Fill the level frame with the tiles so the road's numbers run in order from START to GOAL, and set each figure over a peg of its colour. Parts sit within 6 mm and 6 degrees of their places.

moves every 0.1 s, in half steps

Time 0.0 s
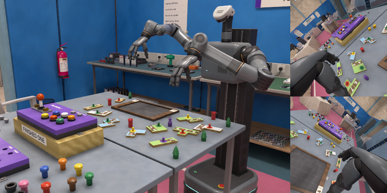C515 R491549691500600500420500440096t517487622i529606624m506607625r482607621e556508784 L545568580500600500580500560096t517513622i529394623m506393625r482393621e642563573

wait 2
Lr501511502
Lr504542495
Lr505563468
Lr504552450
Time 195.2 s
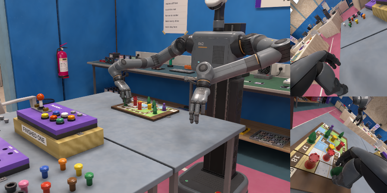C515 R468616673501600500554499416031t517523623i526570624m506571624r487540566e520562747 L556600537500600500534500594062t517493624i527414625m506414624r487460566e653527554

R481422496500502500500t500486500i501514500m500514500r500500501
R448436485500508500500t500486500i501513500m500513500
R417456475500514500500t500491500
R405466470500516500500
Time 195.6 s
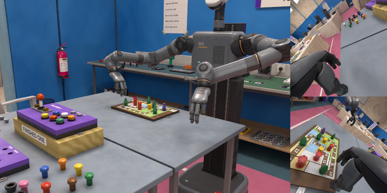C515 R458602670500600499549499413060t517509623i527585624m506585624r487540567e513558742 L557600537500600500534500594062t517493624i527414625m506414624r487460566e653527554

R403466470500518500500
R408466471500516500500
R416468474502514502500
R436476479502512502500
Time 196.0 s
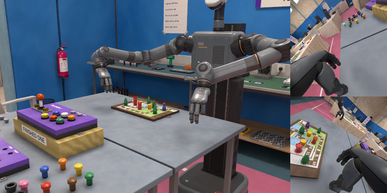C515 R437594664501600500538500407062t517507623i527586624m506586624r487540567e501554727 L556600537500600500534500594062t517493624i527414625m506414624r487460566e653527554

R458486487500508502500
R480494494
hold
hold
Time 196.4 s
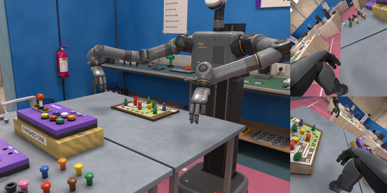C515 R431592662500600500534500406062t517507623i527586624m506586624r487540567e498552722 L556600537500600500534500594062t517493624i527414625m506414624r487460566e653527554

hold
hold
hold
hold
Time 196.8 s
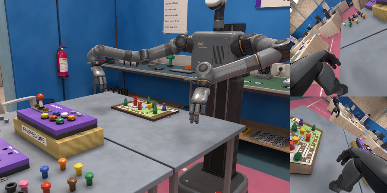C515 R431592662500600500534500406062t517507623i527586624m506586624r487540567e498552722 L556600537500600500534500594062t517493624i527414625m506414624r487460566e653527554

hold
hold
hold
hold
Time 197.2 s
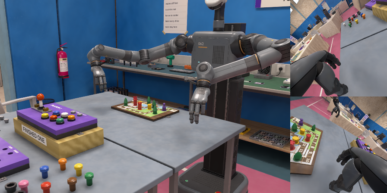C515 R431592662500600500534500406062t517507623i527586624m506586624r487540567e498552722 L556600537500600500534500594062t517493624i527414625m506414624r487460566e653527554

done
